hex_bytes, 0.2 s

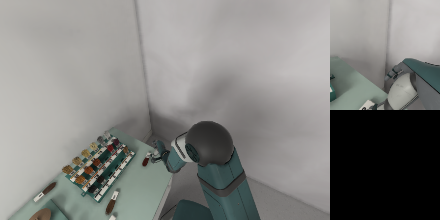R -86 688 374, -63 75 20, 11 -17 98, 45, tips 16 6 125, 15 87 125, 7 43 74. Base. Head 28 42. Camera 727, 0 67 74, 100 0 0

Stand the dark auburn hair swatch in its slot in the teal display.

8297C681987065461BB4A7FF8618048007AF805800800800800800800800800
